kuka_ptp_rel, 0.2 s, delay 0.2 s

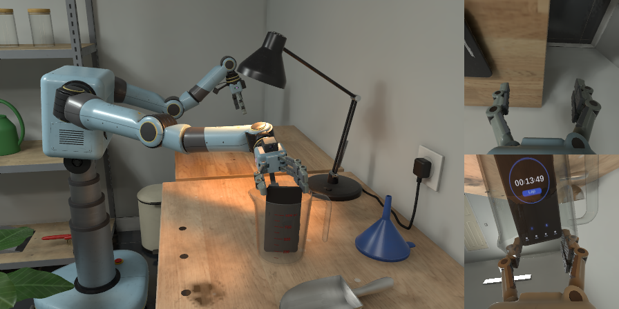R joints 82 35 21 -66 -60 83, 592 -844 1040, -1 -99 -15, 99 -3 14, 69. L joints 71 0 69 0 -116 0, 694 241 950, 29 0 -96, 0 100 0, 104. Torso joints 302. Camera 383 -1554 1361, 14 94 -33, 99 -14 0

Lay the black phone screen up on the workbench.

R: PTP_REL {A1 -3.94, A2 1.04, A3 7.48, A4 5.32, A5 -0.49, A6 -4.86}
R: GRIP(56.2)
L: PTP_REL {A1 -0.04, A2 -0.01, A3 0.16, A4 -0.01, A5 -0.09, A6 0.00}
